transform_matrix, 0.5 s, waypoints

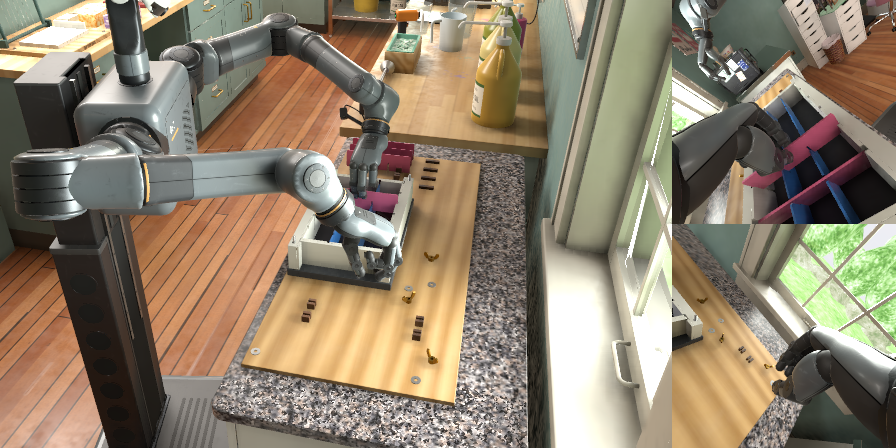R 520 -378 215, -1 0 -100, 100 10 -1, 14, tips 17 32 124, 25 62 124, 6 62 125, -13 40 67. L 514 59 109, -1 -11 -99, 25 96 -11, 0, tips 17 -40 123, 24 -53 124, 6 -53 124, -14 -43 56. Base. Camera 474 -1245 874, -1 84 -55, 100 2 0
right matrix: -0.098 0.995 -0.006 0.520 0.995 0.098 0.003 -0.378 0.004 -0.006 -1.000 0.215; gripper: 0.014; thumb: 0.017 0.032 0.124; index: 0.025 0.062 0.124; middle: 0.006 0.062 0.125; ring: -0.013 0.040 0.067
left matrix: -0.968 0.250 -0.014 0.514 0.250 0.962 -0.109 0.059 -0.014 -0.109 -0.994 0.109; gripper: 0.000; thumb: 0.017 -0.040 0.123; index: 0.024 -0.053 0.124; middle: 0.006 -0.053 0.124; ring: -0.014 -0.043 0.056
base: 0.000 0.000 0.000

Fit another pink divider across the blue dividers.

right gripper: 0.015; thumb: 0.017 0.031 0.124; ring: -0.013 0.041 0.066
left matrix: -0.968 0.250 -0.013 0.514 0.249 0.962 -0.109 0.059 -0.015 -0.109 -0.994 0.076; thumb: 0.022 -0.071 0.106; index: 0.023 -0.035 0.115; middle: 0.006 -0.036 0.114; ring: -0.013 -0.043 0.056
